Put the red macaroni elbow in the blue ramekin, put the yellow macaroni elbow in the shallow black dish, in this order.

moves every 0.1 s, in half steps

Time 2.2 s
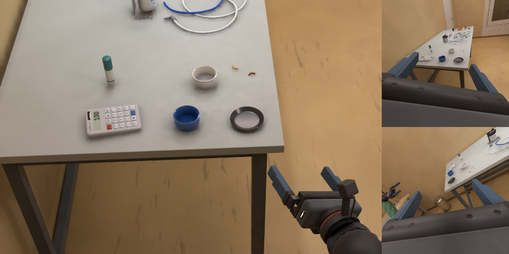C546 R644736583401510489494540591110e787819588 L534729445467508594587540528110e613834396

R502498499 L502498499
L501500512498500499500
L499504534495498497500
L498510559490498494500
L496518582487496489500
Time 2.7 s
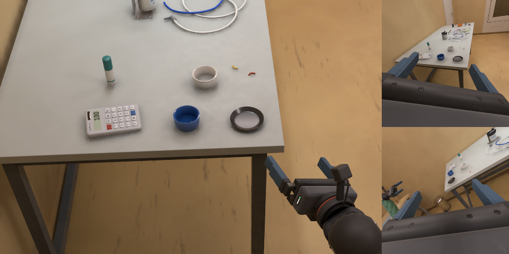C546 R644736583401510489494540591110e787819588 L533731455466515593589538526110e611834396

L494522595484496488500
L495522599484496488500e473488529
L495524601484496488500e471488535
L495524601484496488500e469486538
L495526599482496488500
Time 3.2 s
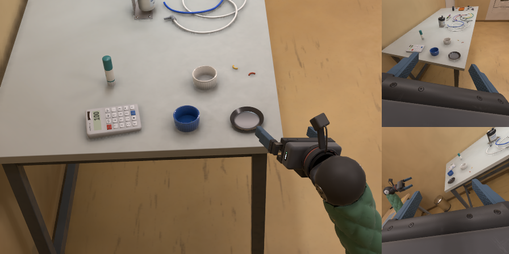C546 R644736583401510489494540591110e787819588 L531739482465532588592531525110e604830403

L495526599482494488500
L495526599484494488500
L495528599484496488500
L496528597484496488500
L496528597484496488500
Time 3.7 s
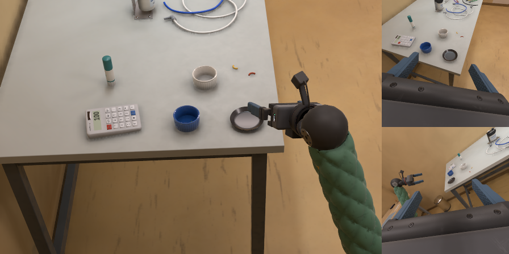C546 R644736583401510489494541591110e787819588 L529747510466550580594525524110e596825416

L496528597484496488500
L494530595484496488460
L494532595484496488460
L495532593484496488460
L495532593484496488460e481472566
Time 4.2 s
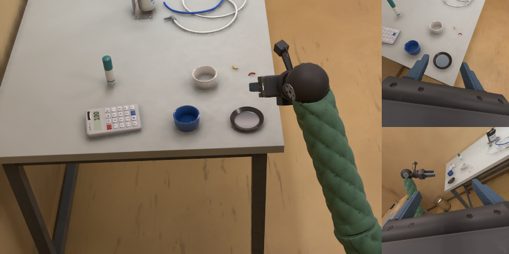C546 R644736583401510489494541591110e787819588 L528756534470564571595518524069e591819434

L495534593482496488473e484470567
L495536593482496488500e487470570
L496536590484496488500e493472571
L496540588486494487500e495470570
L496542590484494488500
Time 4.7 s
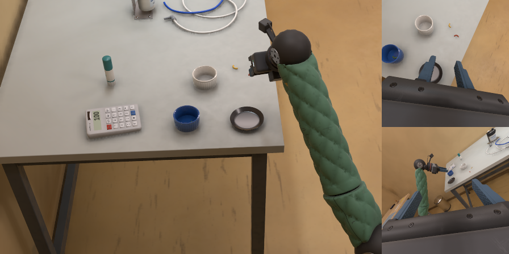C546 R644736583401510489494541591110e787819588 L526768563476579557596510526042e588811452

L495544587484496488500
R501496496 L495546587484496488500
L494552583484496488500
L496556580484496488500
L497558571487496489500e504466557
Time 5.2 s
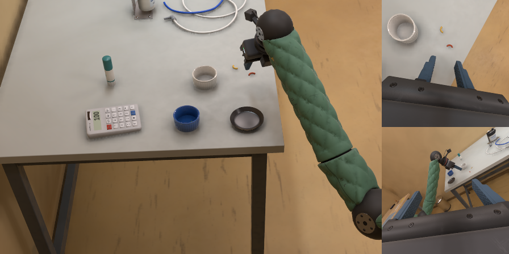C546 R644736583401510489494541591110e787819588 L525783587484589543596503529042e588802471

L498560561487496491500e504468551
L496552545490496493500e504474543
L499538527494498493500
L499522513497498497500
hold
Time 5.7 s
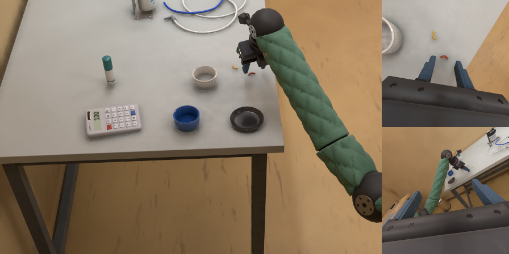C546 R644736583401510489494541591110e787819588 L524794596488593535595500531042e590798479

L501498498500500500500
hold
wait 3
L499494496
L500494494
hold
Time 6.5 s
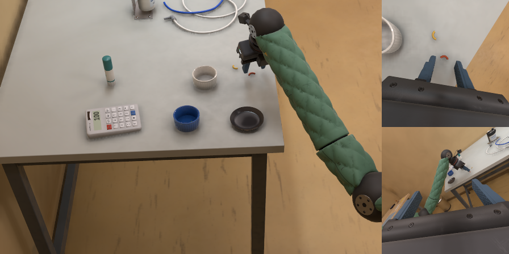C546 R644736583401510489494541591110e787819588 L524794596488593535595500531042e590798479

hold
L499496498
L500498500500500500487
L497508505
L493518510500502500500
L493522512500504500500
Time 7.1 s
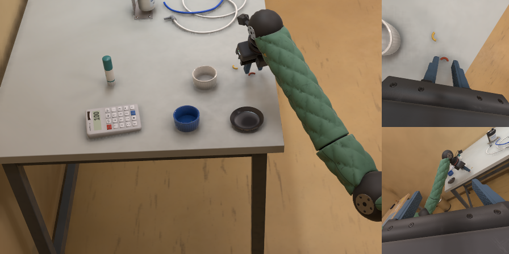C546 R644736583401510489494541591110e787819588 L524796597489593535595500530029e590797480

L496522509
L497516505502502499500
L498508501
L499502498500502500500
hold
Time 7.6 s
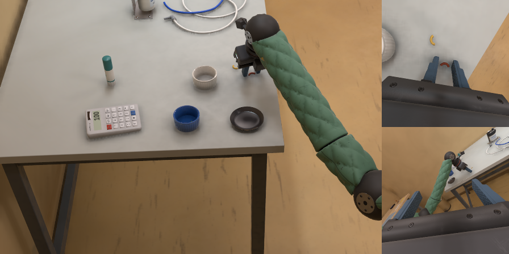C546 R644736583401510489494540591110e787819588 L523800599490593536596500528029e590797481

hold
L501500498500500500497
hold
hold
L499500498500500500497
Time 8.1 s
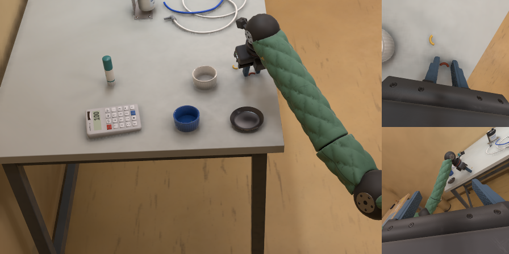C546 R644736583401510489494541591110e787819588 L523800599490593535596500528023e591797481

hold
L499500498500500500497
hold
hold
L499498496
L493484491
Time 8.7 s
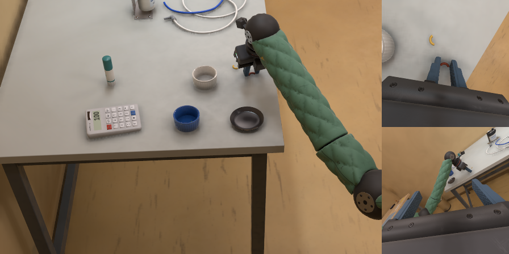C546 R644736583401510489494541591110e787819588 L523800599490593535596500528021e590797481

L487466483
L469452463e472478489
L451450445e462476477
L437458433e463478473
L437470431e467480472
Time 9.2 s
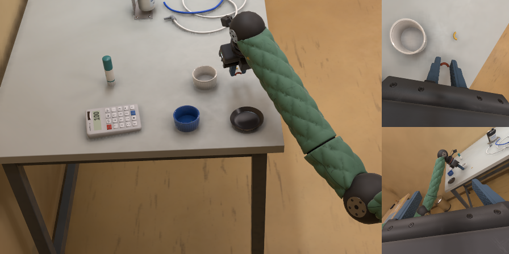C546 R644736583401510489494540591110e787819588 L511790587490593536596500528021e583794476

L434478429e466482468
L434482429e469484465
L431488426e467482466
L429488425e469482465
L434492427e472482466
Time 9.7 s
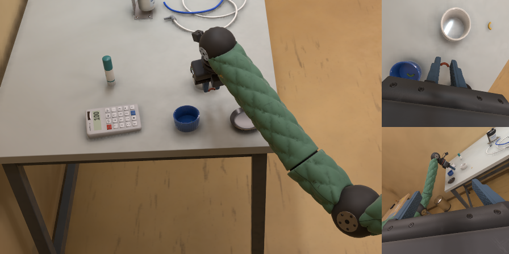C546 R644736583401510489494541591110e787819588 L492787568490593535596500528021e575790465

L434492429e472480466
L437496433
L446500441
L460502455
L475502470
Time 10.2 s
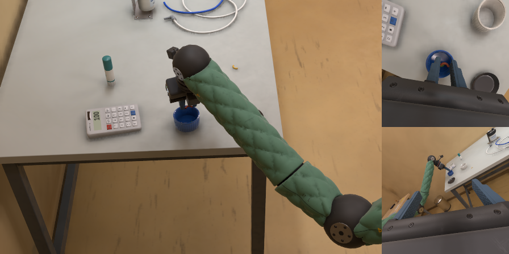C546 R644736583401510489494541591110e788819588 L478787553490593535596500528021e569787456

L487500483
hold
hold
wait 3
L504496499
hold
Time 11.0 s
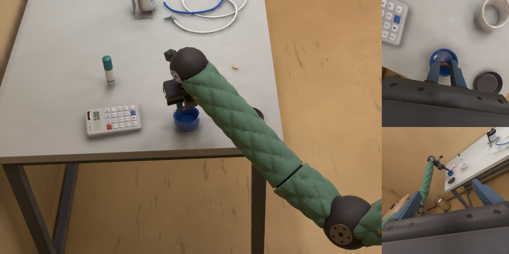C546 R644736583401510489494541591110e787819588 L477787552490593535596500528021e568787455

hold
hold
L499510498
L499524498
L499534498
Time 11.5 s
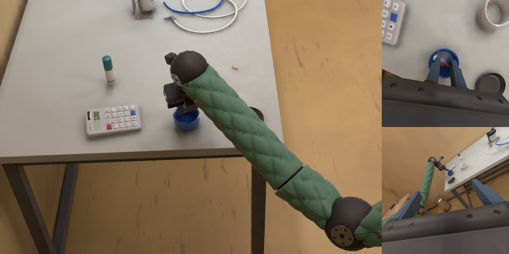C546 R644736583401510489494541591110e788819588 L477791552490593535596500528021e569788455

L499534498
L501528498
L501520498
L501510498
L501504498502500501504
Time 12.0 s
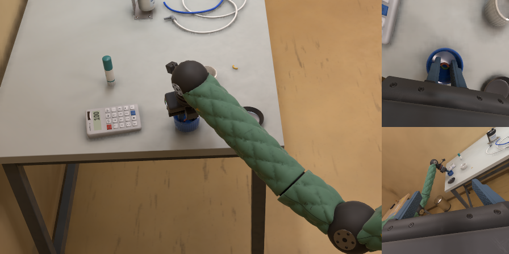C546 R644736583401510489494541591110e788819588 L477797552490593536596500528021e571791454

hold
L499498496500500500500
L499496498
L501496498e495490504
Le495490504
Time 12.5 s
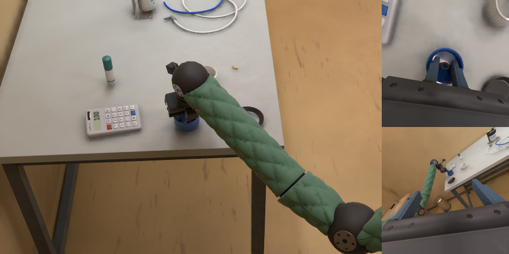C546 R644736583401510489494541591110e788819588 L477797552489593536596500528025e571791454

hold
hold
hold
L501476498
L503456503
L517446524
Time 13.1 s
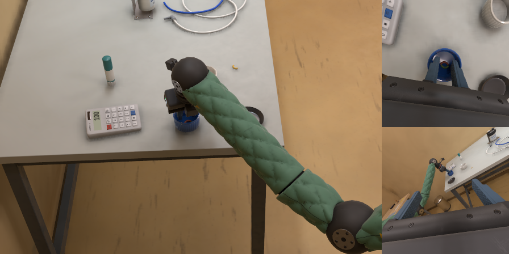C546 R644736583401510489494541591110e788819588 L477793553489593536596500528025e570790454

L534454547
L546464568
L554480580498500499505e512480559
L557494584e516482558
L557496584e522484562
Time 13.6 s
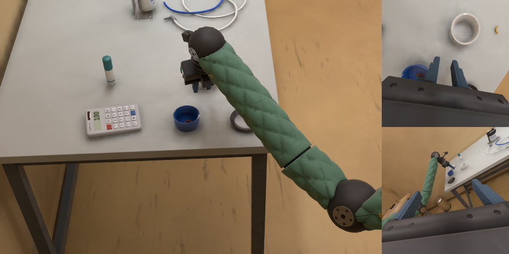C546 R644736583401510489494541591110e787819588 L489786571490593535596500528026e573786467

L556500582498500501500e524484562
L559504583498500499500e524482564
L556510580e526482561
L554514580498500501500
L549522571498500501500
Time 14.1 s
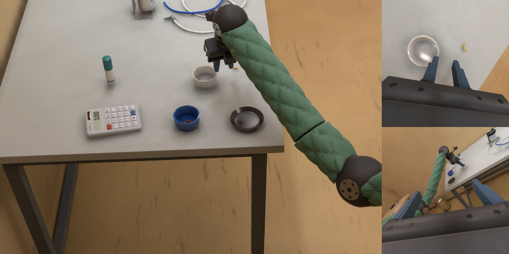C546 R644736583401510489494541591110e787819588 L504789594490594533596500528030e580783482

L542528561498500499500
L530526541
L520520526
L508512508
hold
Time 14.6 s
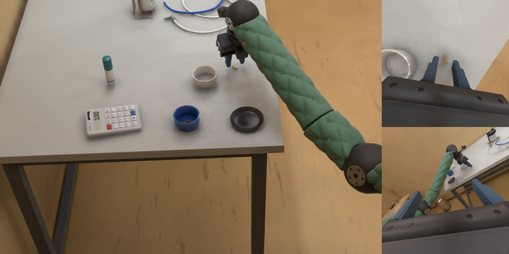C546 R644736583401510489494541591110e787819588 L512796605491595531596500528030e585783489

hold
hold
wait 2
L499496496
L498496494
hold
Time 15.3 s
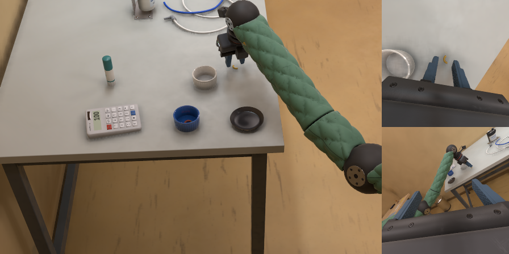C546 R644736583401510489494541591110e787819588 L511796605491595531596500528030e585783489

hold
hold
L497504505500500500489
L495512512
L497516511500502500500
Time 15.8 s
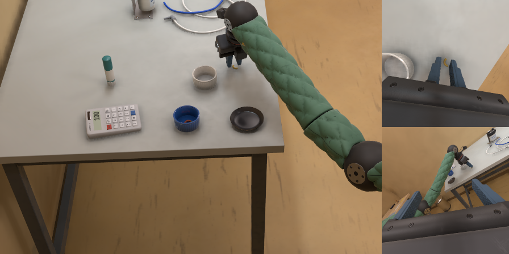C546 R644736583401510489494541591110e787819588 L511798607491595531596500528019e585782490

L498514509
L499510504
L500506500
L499502498
hold
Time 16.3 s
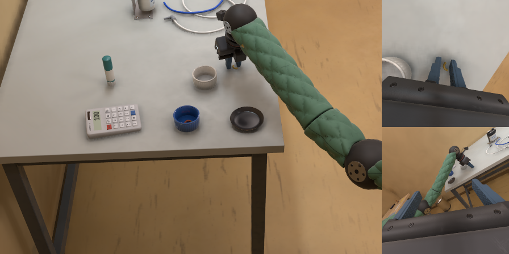C546 R644736583401510489494540591110e787819588 L510800608491595531596500527019e586781491

hold
L499500498500500500497
hold
L499500498500500500497
hold
L499500498500500500497
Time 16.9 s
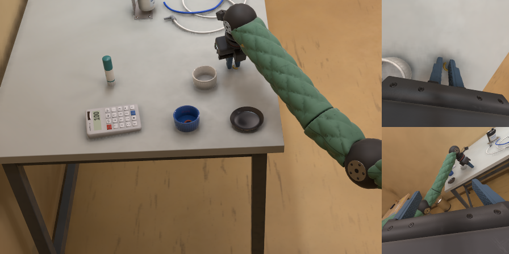C546 R644736583401510489494541591110e787819588 L510800608491595531596500527014e586781491

hold
L501500498502500499497
hold
L501500498500500500497
hold
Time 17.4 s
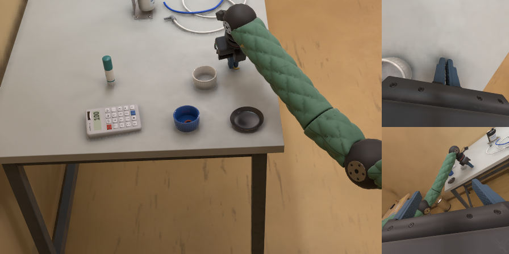C546 R644736583401510489494541591110e787819588 L510800608491595531596500527004e586781491

L501498496
L502486485500498500500
L502472470502494501500e490506486
L505464445502490501508
L506468419502488499500
